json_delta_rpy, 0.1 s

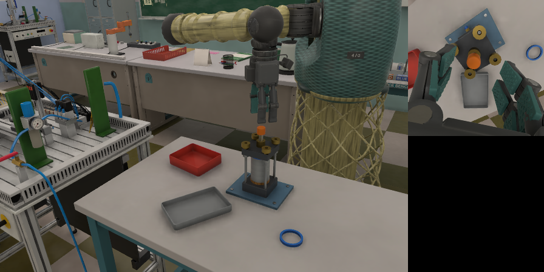R 715 -321 260, -1 0 -100, 95 32 -1, 64. Base. Camera 1600 -281 607, -88 -21 -43, -21 98 -5

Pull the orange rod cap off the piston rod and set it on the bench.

{"arm": {"position": {"x": -0.6, "y": -0.7, "z": -9.6}, "grip": 0.36}}
